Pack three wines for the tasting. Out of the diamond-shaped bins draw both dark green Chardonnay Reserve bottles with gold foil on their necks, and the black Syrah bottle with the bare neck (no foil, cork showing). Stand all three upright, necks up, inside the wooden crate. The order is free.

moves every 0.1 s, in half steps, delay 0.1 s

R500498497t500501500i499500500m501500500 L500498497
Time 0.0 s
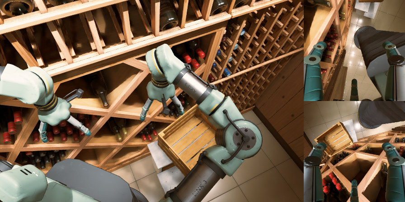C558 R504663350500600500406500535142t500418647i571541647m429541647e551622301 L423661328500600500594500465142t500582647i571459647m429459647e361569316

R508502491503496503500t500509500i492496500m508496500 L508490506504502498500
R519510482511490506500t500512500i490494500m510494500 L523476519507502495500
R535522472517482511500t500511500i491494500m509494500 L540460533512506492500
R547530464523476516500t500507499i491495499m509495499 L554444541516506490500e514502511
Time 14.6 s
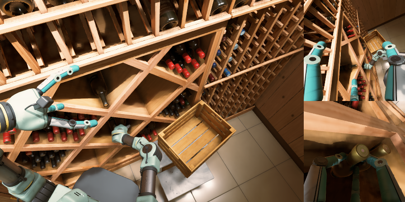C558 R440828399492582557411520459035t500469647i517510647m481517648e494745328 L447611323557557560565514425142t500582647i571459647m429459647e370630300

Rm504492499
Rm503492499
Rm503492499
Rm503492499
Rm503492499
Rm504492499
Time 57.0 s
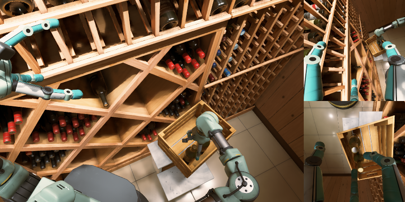C558 R554751348500600500510500600087t500414646i529517646m470517647e570678280 L448576323556557560565514425142t500582647i571459647m429459647e371596299

R498464499e498464506 L494466498e491460511
Le494476511
R496492499 L496492499
hold
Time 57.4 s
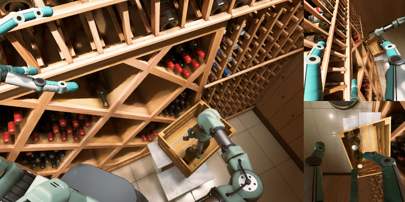C558 R554747348500600500510500600087t500414646i529517646m470517647e570674280 L447572323556557560565514425142t500582647i571459647m429459647e369590300

hold
hold
hold
R476480501503498500500
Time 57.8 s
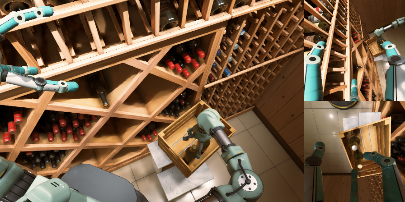C558 R554747348500600500510500600087t500414646i529517646m470517647e570674280 L448572323556557560565514425142t500582647i571459647m429459647e369591300

R453464504506494502500
R426444509509490502500
R409434511512490502500
R399428511514488501500
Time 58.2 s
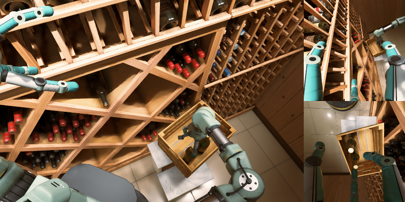C558 R543739349499600505505495600087t500414646i529517646m470517647e569669282 L448572323556557560565514425142t500582647i571459647m429459647e369591300

R396426511516488503500
R396424511513488503500
R396424511513488503500
R396426511513488503500
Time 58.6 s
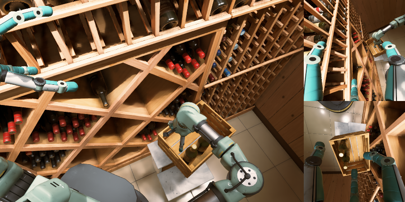C558 R524726352497599514498486599087t500414646i529517646m470517647e565662286 L447572323556557560565514425142t500582647i571459647m429459647e369591300

R395428513515486504500
R392430513515486504500
R391436514516486503500
R387444516516486503500
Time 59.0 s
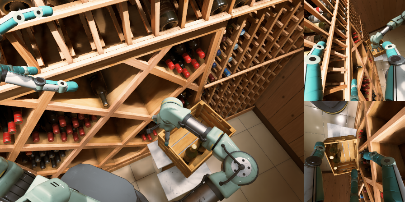C558 R505714355494597522490477597087t500414646i529517646m470517647e559654292 L447572323556557560565514425142t500582647i571459647m429459647e369591300

R385450518517484504500
R383458521517484504500
R382462523517484504500
R380468524519484502500
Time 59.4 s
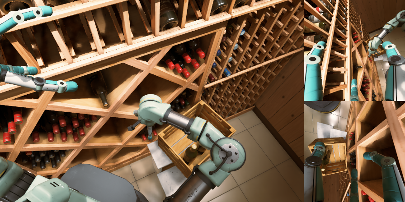C558 R485706359490594532481467592087t500414646i529517646m470517647e549648302 L447572323556557560565514425142t500582647i571459647m429459647e369591300

R380472524520482504500
R380474524520482504500
R382474525519482505500
R382474525519484505500e429504550
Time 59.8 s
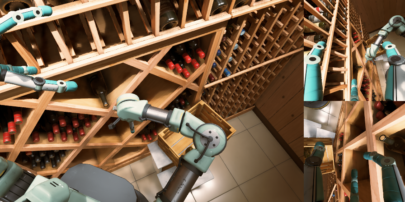C558 R463701364484590541472456585087t500414646i529517646m470517647e536645311 L447572323556557560565514425142t500582647i571459647m429459647e369591300

R387476525519484505500
R405480519517486504500
R432484514513490503500
R461490507509494502500
